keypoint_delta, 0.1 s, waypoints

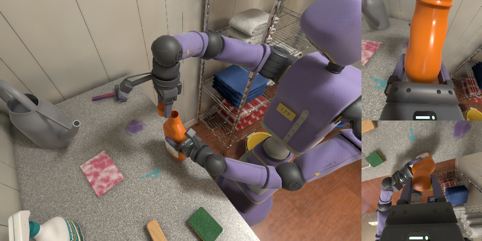R -58 418 360, -12 99 -6, -43 0 90, 38. L -32 573 370, -69 14 71, 72 0 69, 59. Camera 711, -2 80 60, 100 2 0

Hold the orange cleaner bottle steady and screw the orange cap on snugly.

R500500499494501512504500492 L500500499492500492508500508
